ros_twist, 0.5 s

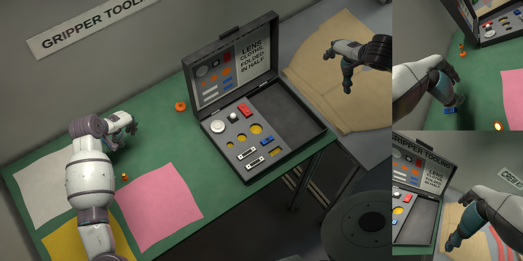R 705 -201 328, 0 0 -100, 100 0 0, 119, tips 21 -14 152, 30 130 154, 6 130 155. L 799 530 108, 0 -1 -100, -70 71 -1, 38, tips 21 -28 153, 29 -87 155, 6 -87 154. Base. Camera -17 433 1490, 48 -10 -87, -27 -96 -4

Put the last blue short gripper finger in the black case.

right_twist: {linear: {x: 0.000, y: 0.000, z: 0.000}, angular: {x: 0.00, y: 0.00, z: 0.00}}
right_gripper: {position: 0.119}
right_thumb: {thumb_x: 0.000, thumb_y: 0.000, thumb_z: 0.000}
right_index: {index_x: 0.000, index_y: 0.000, index_z: 0.000}
right_middle: {middle_x: 0.000, middle_y: 0.000, middle_z: 0.000}
left_twist: {linear: {x: 0.080, y: 0.130, z: -0.049}, angular: {x: 0.00, y: 0.00, z: -0.39}}
left_gripper: {position: 0.038}
left_thumb: {thumb_x: 0.000, thumb_y: 0.000, thumb_z: 0.000}
left_index: {index_x: 0.000, index_y: 0.000, index_z: 0.000}
left_middle: {middle_x: 0.000, middle_y: 0.000, middle_z: 0.000}
cmd_vel: {linear: {x: 0.000, y: 0.000}, angular: {z: 0.000}}
